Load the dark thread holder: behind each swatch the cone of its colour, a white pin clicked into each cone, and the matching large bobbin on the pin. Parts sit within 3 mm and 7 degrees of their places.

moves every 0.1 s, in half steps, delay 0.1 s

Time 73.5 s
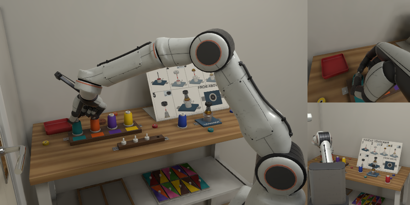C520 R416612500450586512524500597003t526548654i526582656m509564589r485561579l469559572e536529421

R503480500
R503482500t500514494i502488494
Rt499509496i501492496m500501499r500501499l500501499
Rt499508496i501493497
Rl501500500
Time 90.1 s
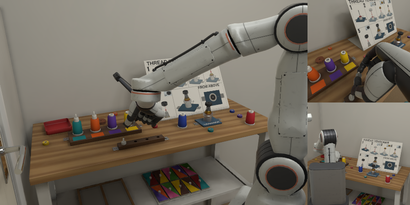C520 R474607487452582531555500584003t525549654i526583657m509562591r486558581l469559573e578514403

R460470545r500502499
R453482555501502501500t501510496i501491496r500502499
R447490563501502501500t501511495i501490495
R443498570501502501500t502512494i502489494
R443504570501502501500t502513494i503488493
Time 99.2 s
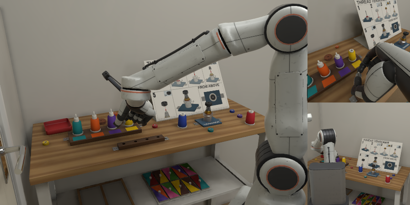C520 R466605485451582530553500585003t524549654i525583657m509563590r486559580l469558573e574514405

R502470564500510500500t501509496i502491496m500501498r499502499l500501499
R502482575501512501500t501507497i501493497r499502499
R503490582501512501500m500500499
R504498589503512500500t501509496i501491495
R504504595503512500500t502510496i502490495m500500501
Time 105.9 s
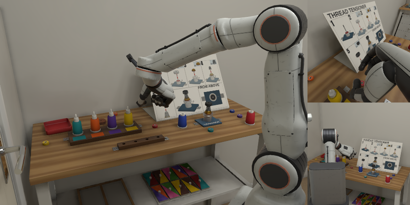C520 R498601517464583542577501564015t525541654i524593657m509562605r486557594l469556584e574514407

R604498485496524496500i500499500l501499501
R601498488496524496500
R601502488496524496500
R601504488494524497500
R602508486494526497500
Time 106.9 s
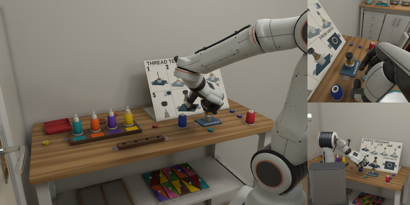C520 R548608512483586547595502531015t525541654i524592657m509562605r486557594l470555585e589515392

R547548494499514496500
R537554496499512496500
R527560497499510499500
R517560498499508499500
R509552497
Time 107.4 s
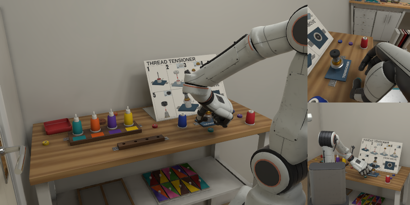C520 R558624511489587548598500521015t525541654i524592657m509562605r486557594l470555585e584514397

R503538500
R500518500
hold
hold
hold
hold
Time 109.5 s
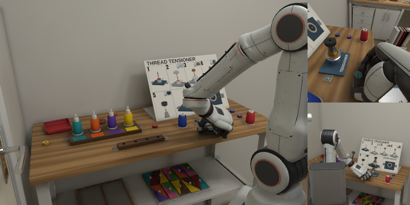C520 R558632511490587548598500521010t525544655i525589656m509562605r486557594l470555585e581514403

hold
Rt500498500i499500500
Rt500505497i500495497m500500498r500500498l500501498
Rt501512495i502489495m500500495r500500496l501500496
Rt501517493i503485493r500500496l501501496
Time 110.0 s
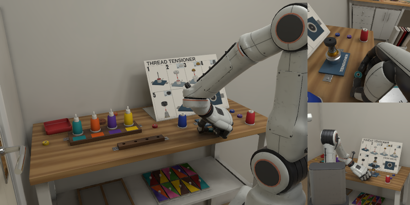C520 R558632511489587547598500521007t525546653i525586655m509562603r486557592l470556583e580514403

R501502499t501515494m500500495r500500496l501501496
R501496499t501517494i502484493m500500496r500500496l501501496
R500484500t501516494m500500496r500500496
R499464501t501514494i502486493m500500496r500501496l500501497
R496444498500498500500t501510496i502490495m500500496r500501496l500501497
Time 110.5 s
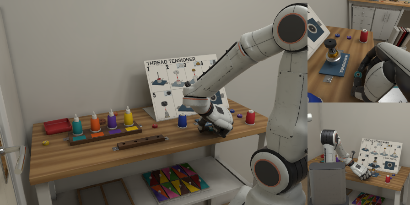C520 R558627511490587547598500521006t525546654i525586656m509562595r486557585l470557577e582514401

R490434498500496500500t501505498i501494497m500500496r500501496l500501497
R483430499500494500500m500500496r499501496l500501497
R473432501500494500500t501507498i501493497m500501496l500501497
R463438499500494500500t501509497i502492497r499502498
R456446497500492500500t501510496i502491496m500502498l500501499
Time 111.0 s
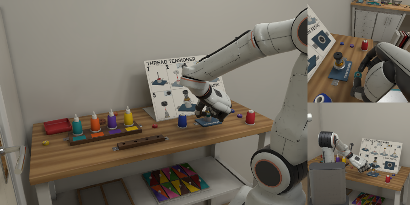C520 R550609510487587547596500526007t525546654i526586656m509563589r486559580l469559572e588515393

R449452498500492500500t501511495i502490495r500502499
R443462498500492500500t501512495i501489494r500502499
R432466498500492500500
R425474496499490501500i502487494
R417480496499488501500
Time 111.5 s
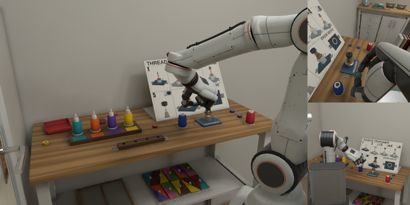C520 R535600509485588546594500533007t525546654i525586656m509564588r486561579l469560572e587514397

R410486497501486501500
R403492495501486501500
R403498495500486503500
R400498495500484503500
R400500495500484503500
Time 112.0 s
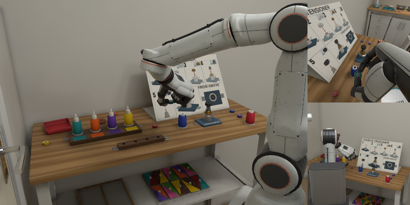C520 R505597507479587544589499545007t525546654i525586656m509564588r486561579l469560572e576514405

R401500494500484503500
R400500495499484501500
R398498494500484503500
R398500494500484503500
R401500494500484503500
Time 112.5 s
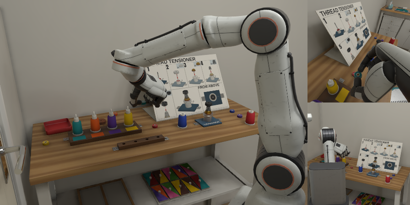C520 R480597505474588540583499555007t525546654i525586656m509564588r486561579l469560572e561517412

R400500495500484503500
R397498495500484503500i502488495
R400498495500486503500
R400498495500486503500
R398500497501486501500
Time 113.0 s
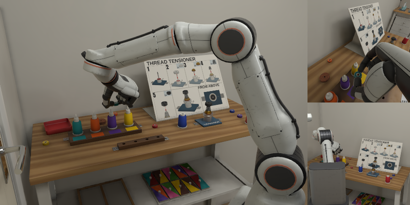C520 R452598503469588536576500565007t525546654i525585657m509564588r486561579l469560572e544524417

R400502495503488503500t502511496i502489494
R400504495501488504500
R401504494501488504500
R408508496500490503500
R421514497500492503500
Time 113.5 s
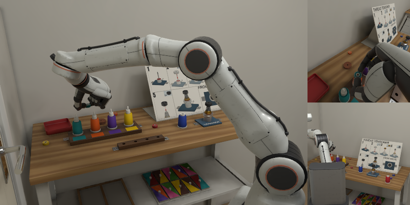C520 R424599501466588533569499572007t525546654i525585656m509564588r486561579l469560572e525537421

R445520500
R473522501
R493516501
hold
Rt501507498i501492497
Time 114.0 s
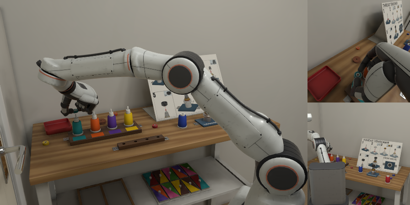C520 R416604501465588533568500573007t525546654i525585656m509564588r486561579l469560572e519543422

R501498501t501504499i501495498
hold
hold
hold
hold
R506496500
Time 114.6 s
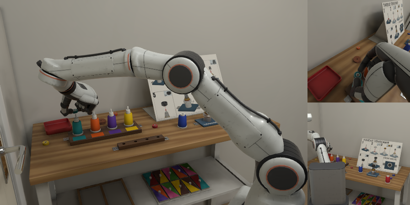C520 R416604501464587533568500573008t525545655i525585657m509564588r486561579l469560572e519543422

hold
hold
hold
R504500499
R504502496
R504502496
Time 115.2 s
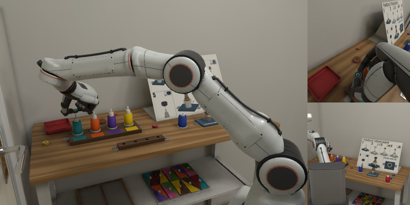C520 R416604501464587533568500573008t525545655i525585657m509564588r486561579l469560572e519542422

R504504499
R503506500
R503510500
R503514500
R503516500
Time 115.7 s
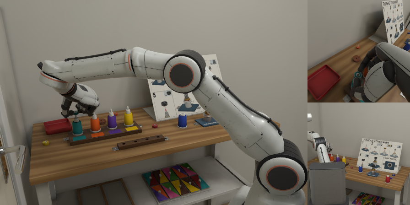C520 R416607500464587533568500573008t525545655i525585657m509564588r486561579l469560572e519542422

R504514502
R504510502
hold
hold
hold
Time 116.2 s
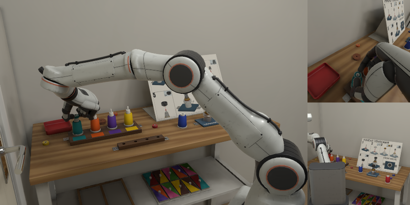C520 R417610500464587533568500573008t525545655i525585657m509564588r486561579l469560572e519543422

Rt500503499i500498499
Rt500500499i500499500
Rt500499500i500501500
Rt500498500i500502500
Rt500498500i500502500
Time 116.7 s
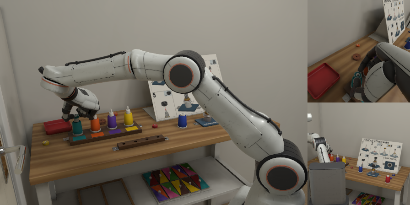C520 R417610501464587533568500573010t525544655i525587657m509564588r486561579l469560572e519543422

Rt500497500i500503500
hold
Rt500499500i500503500m500498506r500498505l501498504
Rt500501500m500497510l500498504
Rm500498512r500496506l501497508
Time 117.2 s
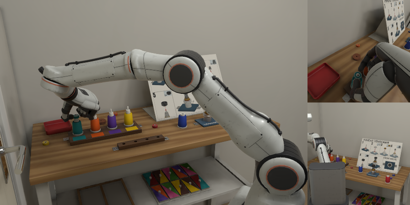C520 R417610501464587533568500573014t525541655i525591657m509562594r486559583l469558575e519543422

R503490500t499500500i499501500m500500509r500498507l500499505
R503474500m500501506r500499506l500500504
R507464507m500501504r500501505l501500502
R515466522r500500503l501500502
R525474545r500500503l501500502
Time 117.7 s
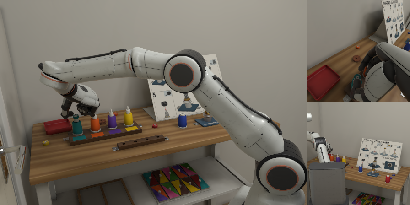C520 R418604502464587533568500573015t524541655i524592657m509562605r486557592l470556582e520542422

R536480568501500501500m500500501l500500502
R544484582l500499502
R548488589
R548494586l501499501
R548496586501502501500
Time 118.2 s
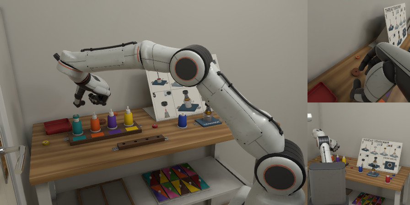C520 R428601524464587533568500574015t524541655i524592657m509562605r486557594l469556584e526540430

R548500589
R545506586503502503500
R544512579
R542520571
R535528561503502500500
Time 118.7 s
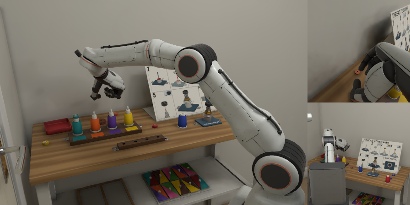C520 R440604547463587534569501573015t524541655i524592657m509562605r486557594l470555585e529541439

R529536555
R523544542
R520552533
R516560526
R509566516
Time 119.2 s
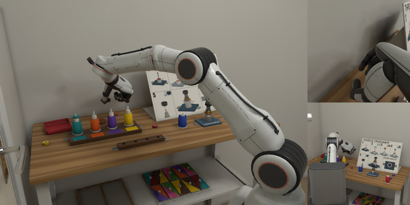C520 R446617559464587534569500572015t524541655i524592657m509562605r486557594l470555585e529545445

R505560509503502503500
R504544504
R504524499
R503508497
hold
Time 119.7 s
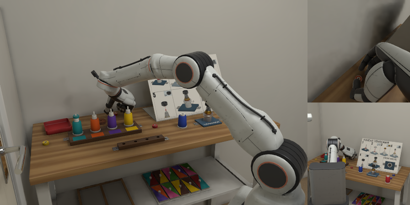C520 R447628560463586536570500572015t524541655i524592657m509562605r486557594l470555585e528547447

hold
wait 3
R500498497
hold
hold
hold
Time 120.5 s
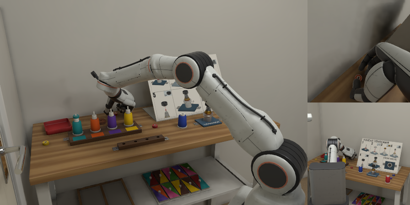C520 R446628560463586536570500572015t524541655i524592657m509562605r486557594l470555585e528547446

R503508500
R504520502
R503522500
R501514499
R501506499
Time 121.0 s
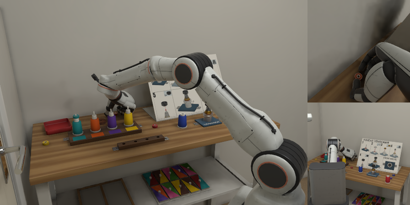C520 R446632560463586536570500572015t524541655i524592657m509562605r486557594l470555585e527549447

hold
hold
Rt500505500i501495500
hold
Ri501494500
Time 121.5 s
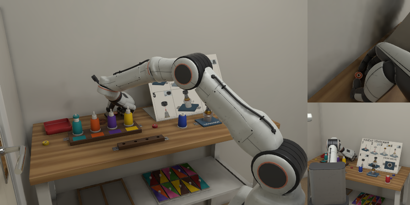C520 R447632560463586536570500572009t524545655i525588657m509562605r486557594l470555585e527549447

Rt500499500i500498500
Rt501504497i501494497m500500498r500500498l500500499
Rt501511495i502488494m500499495r500500496l500500496
Rt501514494i502486493r500500496l501501496
Rt501509496i501492496m500500495r500500496l501501496
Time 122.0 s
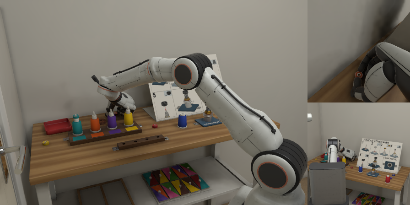C520 R447632560463586536570500572006t524546654i525586656m509561601r486557590l470556581e527549447

R501490499t501507498i501493498m500500495r500500496l501501496
R501478499r500500496
R501458499t501506498m500500496r500501496l500501497
R502440496i501493497m500500496r500501496l500501497
R500424489500498500500i501494497m500500496r500501496l500501497
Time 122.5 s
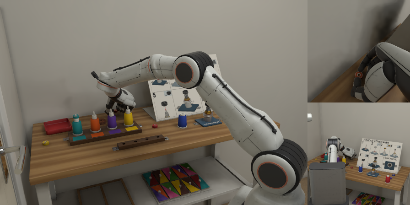C520 R446622559463586536569500572007t524546654i525586657m509561593r486558584l470558575e529546446

R498418480t501505498m500501496r499501496l500501497
R495422474499498499500
R491428467t501506498i501493497m500502498r499502498l500501498
R490438457500498500500t501508497m500502498l500501499
R488448449t501509497i502491496r500502499
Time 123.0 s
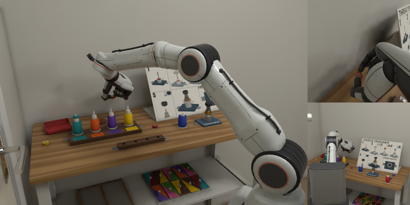C520 R444604552462586535568500573008t525545654i525586656m509563590r486559580l469559572e532540440

R486460439t501508497i502492496r500502499
R481470430500498500500t501509497
R481480422t501510496i501490495
R479490410499498499500t501511496i501489495
R476500404t501510496i501490495
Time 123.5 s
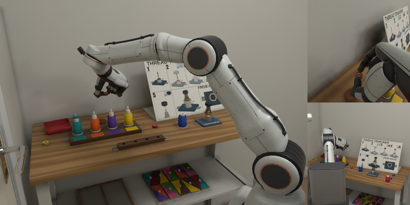C520 R439597529462586535567500574008t524546654i525586656m509564589r486561579l469559572e534533430

R475504400499498499500t501511496i502489495
R476510404
R480516417
R486526442
R494526470499498501500
